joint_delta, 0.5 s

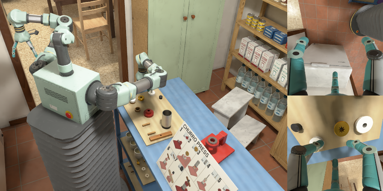R joints 78 18 -91 73 -130 99 105, 574 -86 72, 0 1 -100, -17 98 1, 68, tips 0 -42 147, 36 21 147, -36 21 147. L joints 106 15 69 111 26 125 96, 223 564 347, 0 0 -100, 0 -100 0, 142, tips 0 82 147, 71 -41 147, -71 -41 147. Torso joints 448. Base. Camera -704 -867 1246, 66 40 -64, 51 -86 -1

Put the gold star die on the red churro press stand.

R504527490559502499471493t500502500i498499500m502499500 L500500500501500500500500 B500500500
